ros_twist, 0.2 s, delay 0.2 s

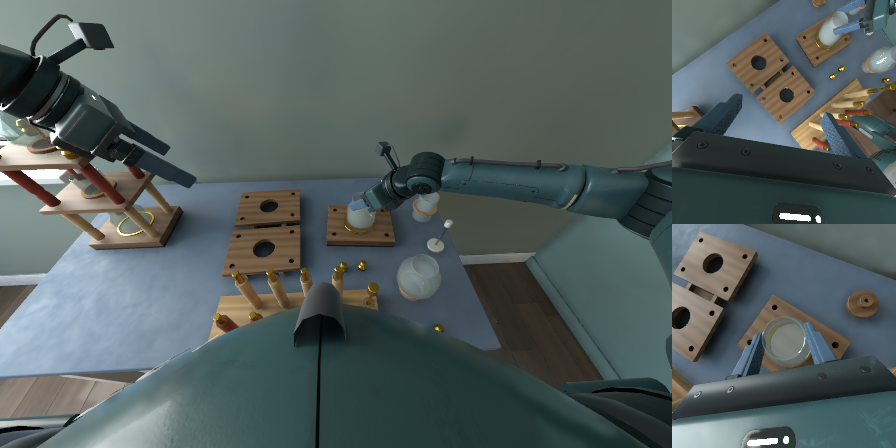R 533 -97 117, 48 42 -77, 66 -75 0, 55. L 429 246 320, 32 -38 -87, -76 -65 0, 110. Base. Head -3 50. Camera 106 -4 532, 64 -3 -77, -5 -100 0

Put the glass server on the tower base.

right_twist: {linear: {x: 0.001, y: 0.005, z: -0.023}, angular: {x: 0.00, y: 0.00, z: 0.00}}
right_gripper: {position: 0.050}
left_twist: {linear: {x: 0.000, y: 0.000, z: 0.000}, angular: {x: 0.00, y: 0.00, z: 0.00}}
left_gripper: {position: 0.110}
cmd_vel: {linear: {x: 0.000, y: 0.000}, angular: {z: 0.00}}
head: {pan: 0.00, tilt: 0.00}
